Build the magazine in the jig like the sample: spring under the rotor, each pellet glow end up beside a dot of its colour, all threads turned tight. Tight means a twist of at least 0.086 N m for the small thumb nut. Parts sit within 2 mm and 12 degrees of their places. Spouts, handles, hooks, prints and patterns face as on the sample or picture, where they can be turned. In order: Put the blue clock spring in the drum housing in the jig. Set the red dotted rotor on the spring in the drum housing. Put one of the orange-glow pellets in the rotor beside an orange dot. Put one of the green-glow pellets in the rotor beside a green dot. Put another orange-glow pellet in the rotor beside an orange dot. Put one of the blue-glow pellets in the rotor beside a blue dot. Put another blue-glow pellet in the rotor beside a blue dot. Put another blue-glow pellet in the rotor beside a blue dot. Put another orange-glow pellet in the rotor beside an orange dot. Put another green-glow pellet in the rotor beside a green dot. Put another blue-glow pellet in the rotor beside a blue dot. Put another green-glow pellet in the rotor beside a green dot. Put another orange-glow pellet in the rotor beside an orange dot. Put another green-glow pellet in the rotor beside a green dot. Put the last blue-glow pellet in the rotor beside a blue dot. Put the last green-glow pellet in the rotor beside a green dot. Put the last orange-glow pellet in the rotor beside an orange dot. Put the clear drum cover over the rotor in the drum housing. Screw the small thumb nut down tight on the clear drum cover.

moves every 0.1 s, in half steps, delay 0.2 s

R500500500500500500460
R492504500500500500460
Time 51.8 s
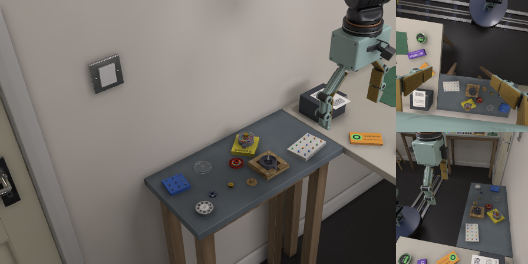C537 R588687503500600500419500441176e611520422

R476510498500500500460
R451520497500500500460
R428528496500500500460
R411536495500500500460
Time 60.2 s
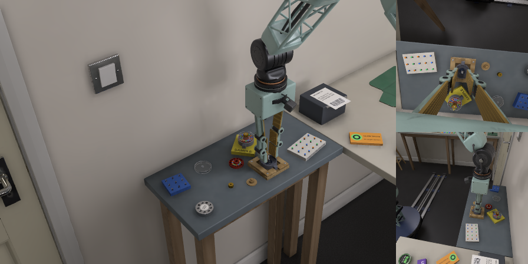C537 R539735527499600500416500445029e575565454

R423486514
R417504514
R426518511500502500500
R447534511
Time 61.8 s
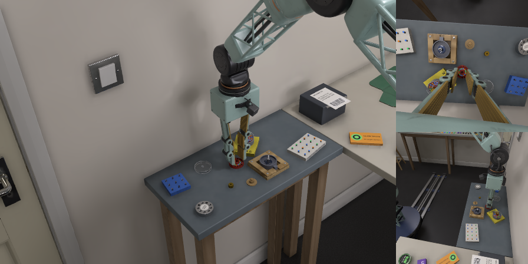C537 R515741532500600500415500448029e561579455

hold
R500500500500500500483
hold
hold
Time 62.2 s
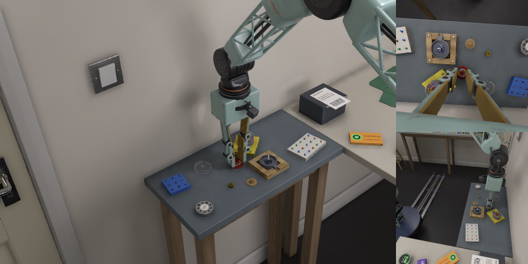C537 R515743532500600500415500448029e561580456

hold
hold
hold
hold
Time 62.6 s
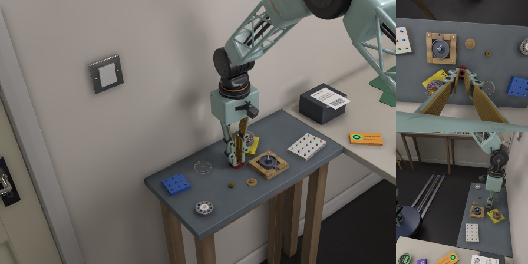C537 R515743532500600500415500448016e561580456

hold
R500492500500518500500
R500482500500538500500
R501466499500558500500
R504458499500572500500
R511454498499578499500
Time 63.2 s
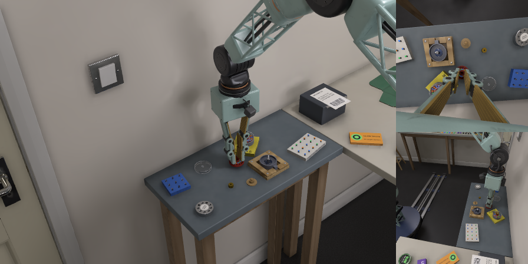C537 R515740532500600500406500465016e561579455

R517458498497580500500
R528466495497582500500
R540474493500580500500
R551482491500580500500
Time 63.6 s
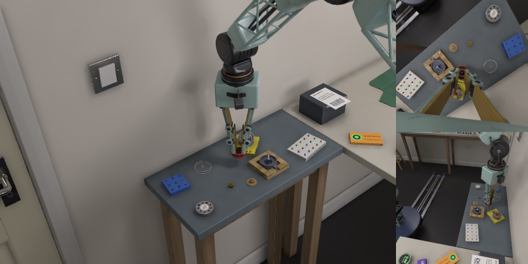C537 R518731531500600500403500524016e564572453

R558492490499580499500
R561500490499582499500
R561504487499582499500
R553506489499580499500
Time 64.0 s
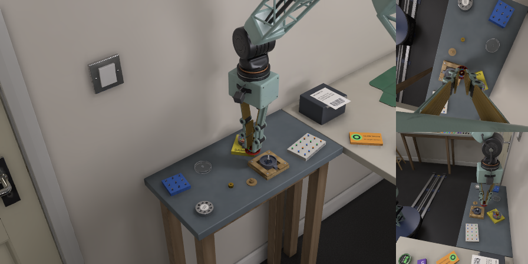C537 R527728529499600501429499570016e570565451

R538510494499578499500
R519514496497564497500
R506516497499544499500
R501510499499522499500
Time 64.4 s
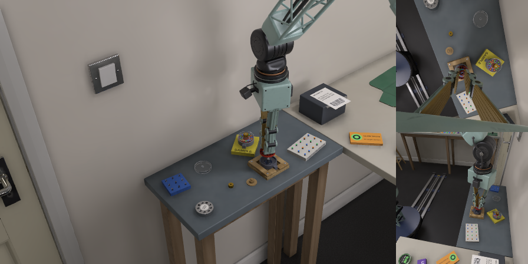C537 R539729527499600500488500599016e576561452

R500502500500508500500
hold
R500498500
R500500500
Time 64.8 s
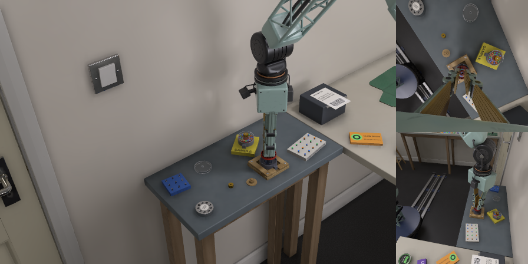C537 R539731527500600499503501600016e576563453

R500504500
R500508500
R500510500
R500510500
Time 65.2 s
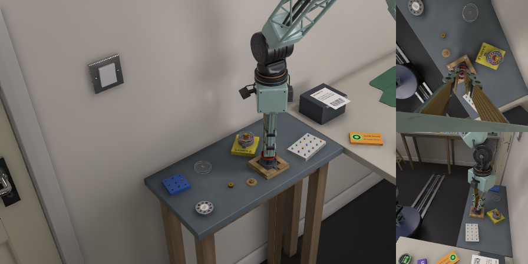C537 R539732527500600499503501600016e576563453

R500512500
R501512499
R501510499
R500510500
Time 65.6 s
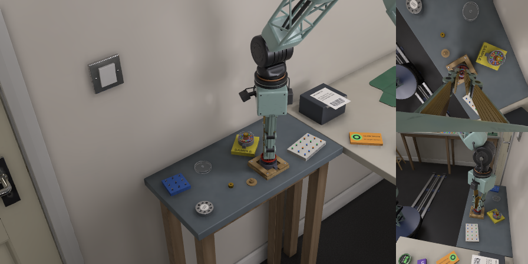C537 R539734527500600499503501600016e576564454

R500510500
R500512500
R500510500
R499510501
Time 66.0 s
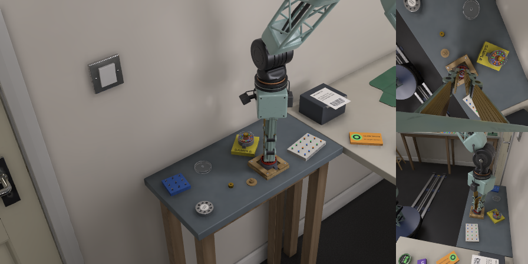C537 R539736527500600499503501600016e575566455

hold
hold
hold
hold
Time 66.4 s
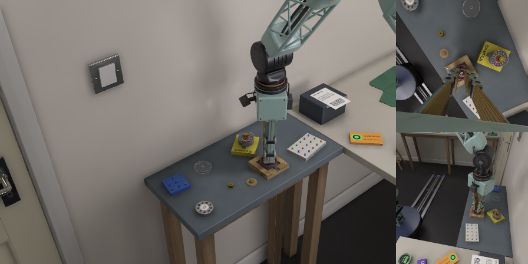C537 R539738527500600499503501600016e575567455

R501500499500500500510
R500500500500500500509
R500500500
hold
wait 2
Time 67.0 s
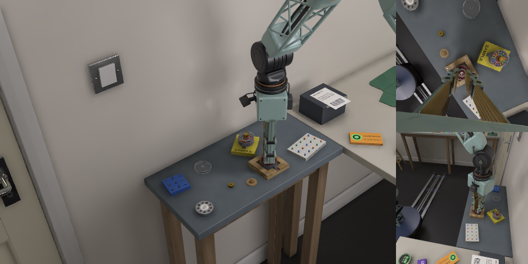C537 R539738527500600500503500600026e575567455

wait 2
R500486500500502500500
R504470502500504500486
R519462509500508500500
R537468520500510500500
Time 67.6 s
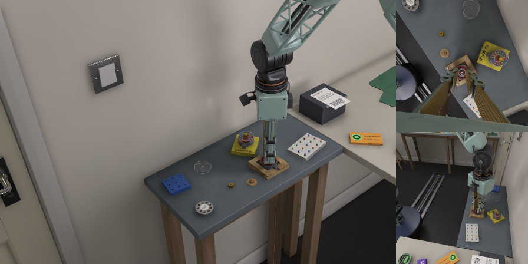C537 R539736527500600500504500600026e575566455

R562478532500512500500
R580486540500512500500
R590496545500510500500
R593500545500510500500
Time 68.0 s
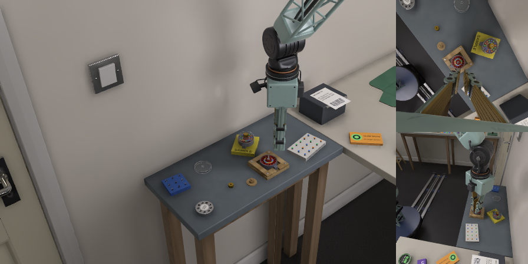C537 R549729532500600500512500599012e581562455

R594500546500512500500
R594500546501512499500
R590506545500510497500
R582512541500510497500
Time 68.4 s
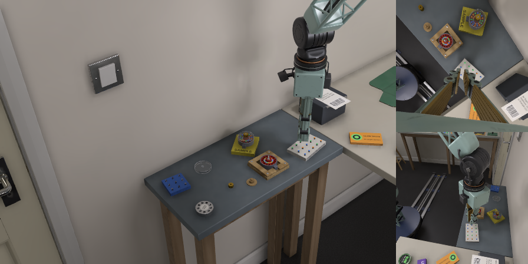C537 R570729541499600500520501598012e594562460

R561528531501512499500
R539538519503512497500
R519542509503508497500
R506536503503506497500
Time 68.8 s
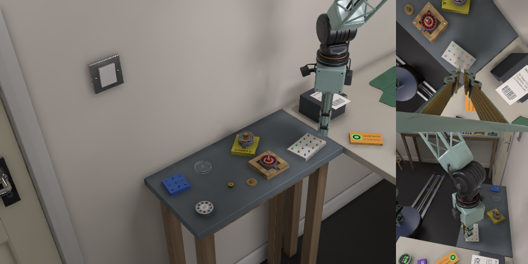C537 R585733549499600499528501596012e605566466

R500522500
hold
hold
hold
